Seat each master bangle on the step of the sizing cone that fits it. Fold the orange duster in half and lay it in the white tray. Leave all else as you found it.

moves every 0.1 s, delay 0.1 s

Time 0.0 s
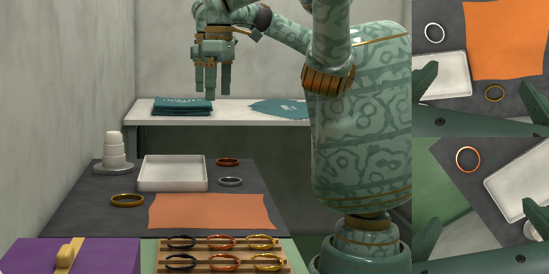C511 R500547684500600501469501405110e542493743 L507541593500600500469500405110e558474544

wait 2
L500500497501501500500
L500501493503502500500
L499503489505504500500e503522482
R501499499 L498506486507507499500e501531476
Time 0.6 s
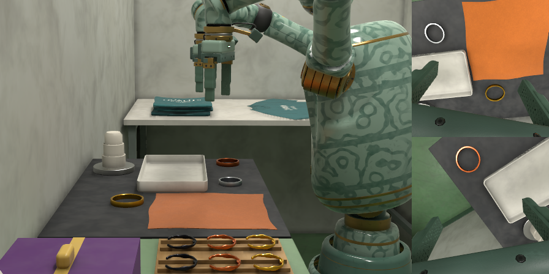C511 R500547685500600501469501405110e542493743 L507541592500600502468502405110e559476542

L497510486508510499500e499539474
R501499500 L497514488509513499500e495546474
L496519492509517499500e488553477
L493523499509521500500e481557482
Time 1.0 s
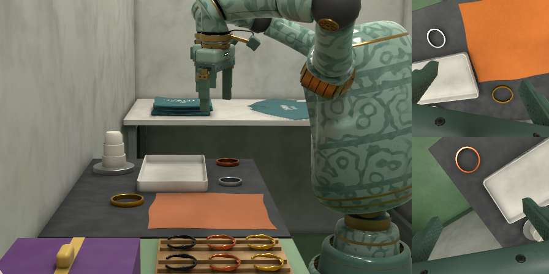C511 R500547684500600501469501405110e542493743 L505545587503599514455514412110e559493532

L490525507508525501500e473558489
L488525516507529501500e463556498
L486523524504533503500e455549508
L484519530502536505500e450542516
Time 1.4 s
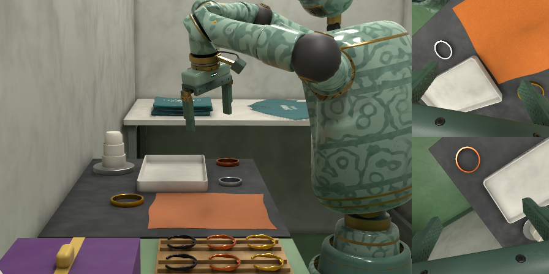C511 R500547684500600501469501405110e542493743 L502554588508597524431523432110e548517527

L483515534499536507500e449532524
L483509537497536509500e449520531
L484504536495534509500e453510533
L485499533493531509500e459501533
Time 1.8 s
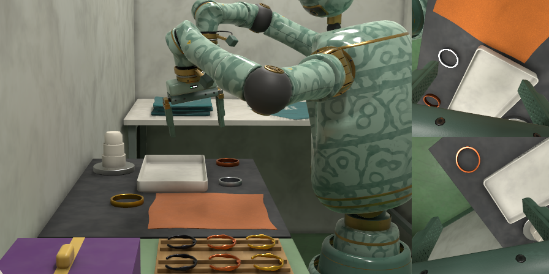C511 R500547684500600501469501405110e542493743 L495562601513597520404517477110e526531536

L487496528493527510500e467496530
L489495524493522509500e474493526
L491495518494516507500e481493521
L494496512496511505500
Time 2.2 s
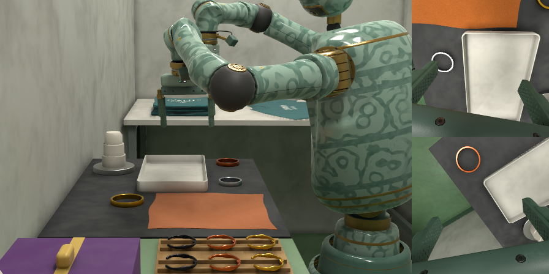C511 R500547684500600501469501405110e542493743 L488562615504600504403503523110e511530549

L498497506498506503500
hold
hold
hold
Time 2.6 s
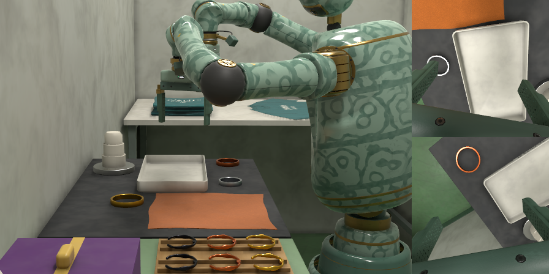C511 R500547684500600501469501405110e542493743 L486560619500600500406500533110e508528554

hold
hold
hold
L501499499
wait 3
B500502503
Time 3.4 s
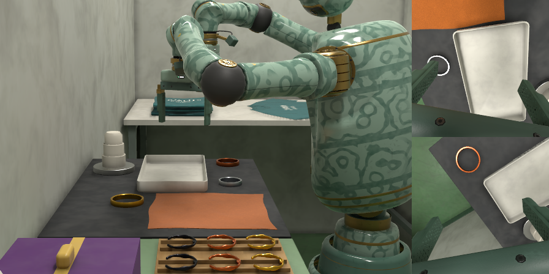C511 R500547684500600501469501405110e542493743 L486560618500600500406500533110e508528553

B499508515
B498518532
B497527548
B497534559
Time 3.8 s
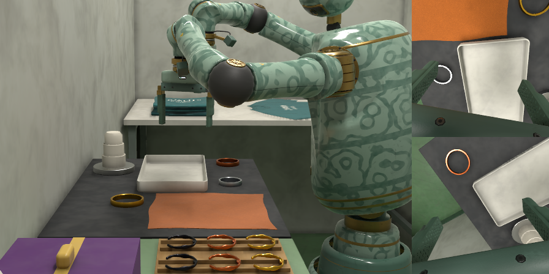C511 R497547673500600500475500403110e538493736 L488560606500600499404500527110e512528545

L501500499 B496538566
B496538567
B496535563
B496530553
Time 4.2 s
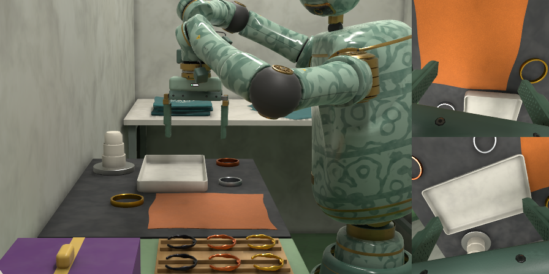C511 R492547634500600501494501400110e520493705 L496560567500600500400500508110e530528513

B497522539
B499512522
hold
hold
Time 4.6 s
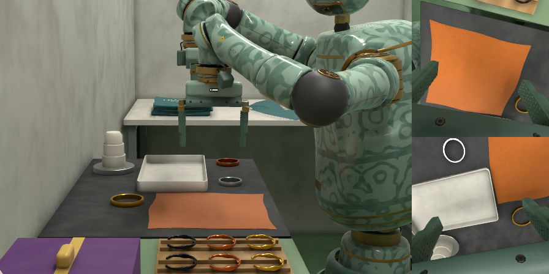C511 R493547614500600501504501400110e512493684 L503560547500600500400500498110e546528494

hold
hold
hold
hold
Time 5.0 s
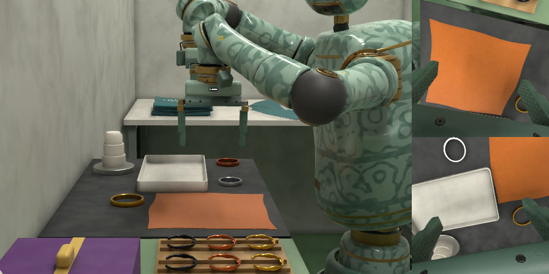C511 R493547614500600501504501400110e512493684 L503560548500600500400500498110e546528495

hold
R499502498499502499500
R496505496498506498500
R492509493496510496500
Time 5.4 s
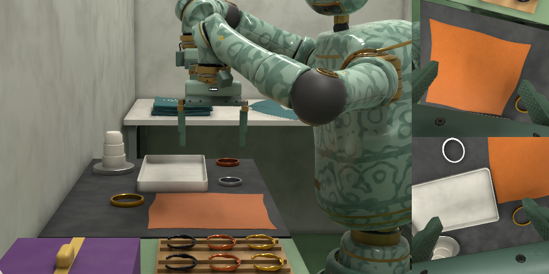C511 R492548614501600500502500400110e512494684 L503560548500600500400500498110e546528495

R488513490495514495500
R486516488494516494500
R485517487493517494500
R485517487493518494500
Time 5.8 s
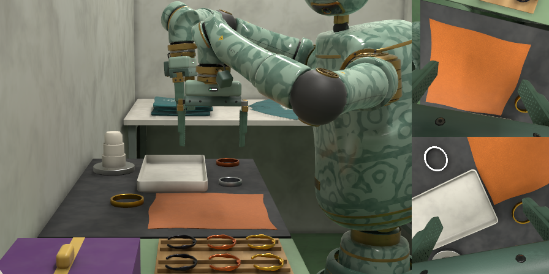C511 R487554610508599491481493402110e509500682 L503560548500600500400500498110e546528495

R485516487493518494500
R486516487494517494500
R485516487494517494500
R484516487493518494500
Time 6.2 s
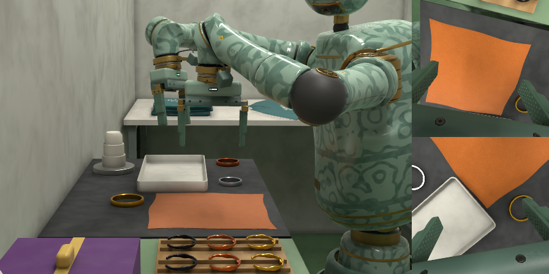C511 R481560605513597481458488410110e507509680 L503560548500600500400500498110e546528495

R485516487493518494500
R485516487493518494500
R484516487493517495500
R484516487493517495500
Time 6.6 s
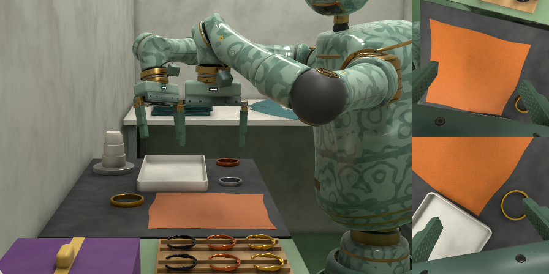C511 R475567599515593468435485426110e505518678 L503560548500600500400500498110e546528495

R484517487493518494500
R485517488493518494500
R486518489494517494500
R487519489494517494500
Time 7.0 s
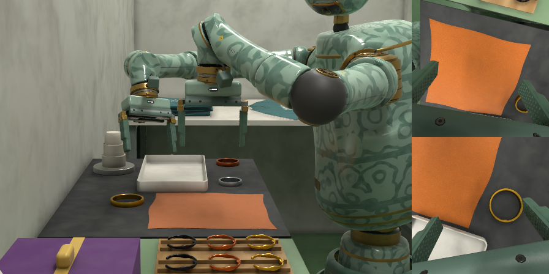C511 R467575593513588454415486450110e505527675 L503560548500600500400500498110e546528495

R487520489493518494496
R487521490493518494500
R487521491493518494500
R487520491493518495500
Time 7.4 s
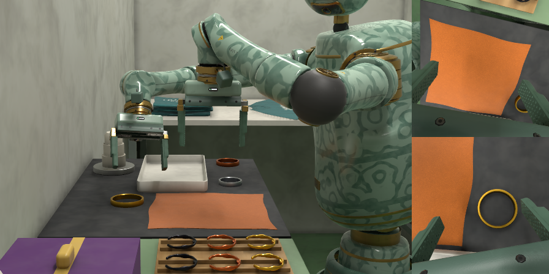C511 R462583588509582444405490471106e506536673 L503560548500600500400500498110e546528495

R487519491494517495500
R489518492495515495500
R491515493495512496500
R494510496496509497500
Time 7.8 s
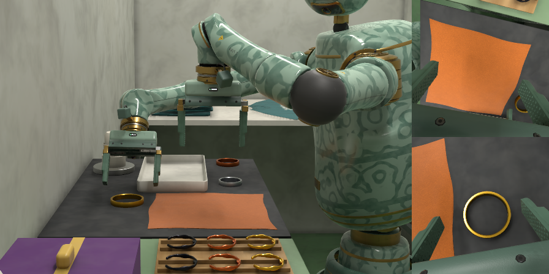C511 R456592584500576435400498498106e507543671 L503560548500600500400500498110e546528495

R496505498498506499500
hold
hold
R500499500500500500500
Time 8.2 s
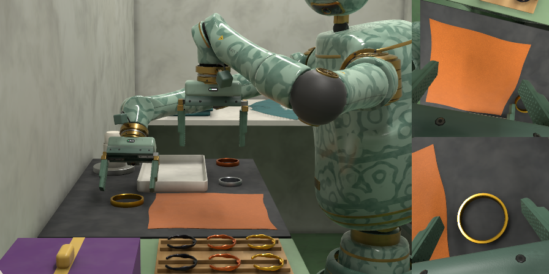C511 R455595583496574433400500505106e508546671 L503560548500600500400500498110e546528495

hold
hold
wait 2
R501499501
hold
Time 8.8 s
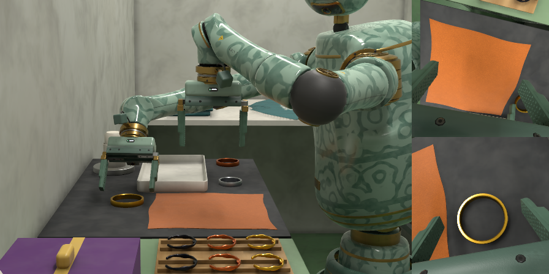C511 R455594583496574433400500505106e508546670 L503560548500600500400500498110e546528495

R501499500
hold
hold
hold
R501505497
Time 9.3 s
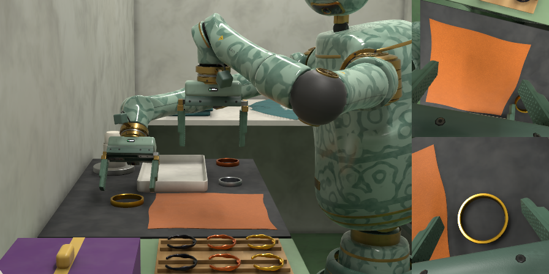C511 R455594583496574433400500505106e508546671 L503560548500600500400500498110e546528495

R501510494
R501513495
R500511498
R500508500
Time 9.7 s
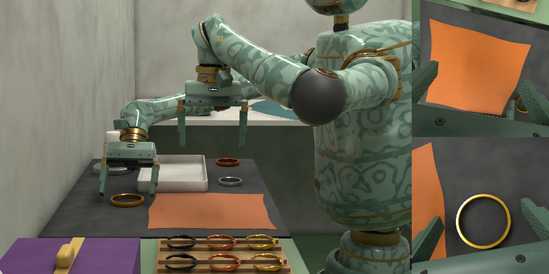C511 R455598581497574433400500505106e509548668 L503560548500600500400500498110e546528495

R501505500
hold
hold
R500501500500500500460
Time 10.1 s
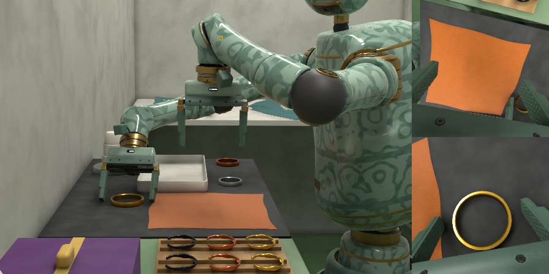C511 R455600581496574433400500505106e510549667 L503560548500600500400500498110e546528495

R500500500500500500460
R501500500500500500472
hold
hold
